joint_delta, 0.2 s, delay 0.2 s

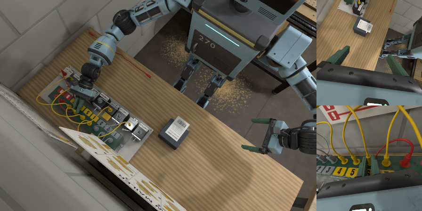R joints 63 42 -53 61 -107 16 -13, 721 -375 105, 90 24 -38, 26 -97 1, 11. L joints 71 73 -31 110 -62 93 140, 384 327 337, 10 -58 -81, -99 -16 -1, 110. Torso joints 501. Base. Camera 775 92 1140, -30 -14 -94, -60 79 7

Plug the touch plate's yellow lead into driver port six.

R506504501510469525533514 L502501502501501501502500 B500500500
